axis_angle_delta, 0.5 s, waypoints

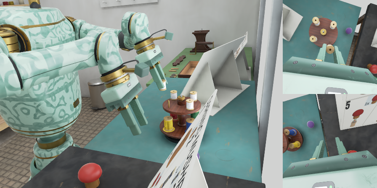R 468 -347 184, 33 -8 -94, -26 -97 -1, 37. L 522 -116 211, 36 -10 -93, -28 -96 0, 24. Base. Camera 555 -850 472, -13 92 -37, 99 11 -9

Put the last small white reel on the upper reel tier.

right position: 0.0 0.1 0.0
left position: 0.0 -0.3 -2.1; rotation: -0.07 -0.26 -0.96 1.7; gripper: 2.1
base: 0.0 0.0 0.0
